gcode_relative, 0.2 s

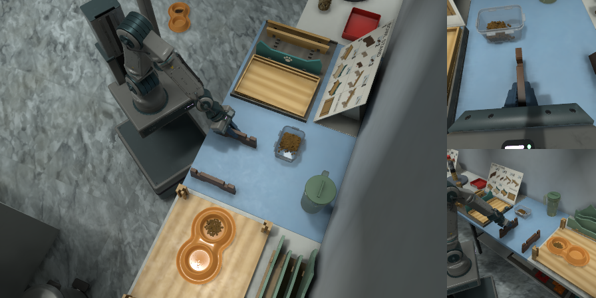R 464 195 67, 51 30 -80, 51 -86 0, 13. Base. Camera 1022 -195 1502, -34 20 -92, 57 82 -4

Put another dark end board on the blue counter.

G91 G1 X0.0 Y0.0 Z0.0 A0.0 B0.0 C0.0 S0.5
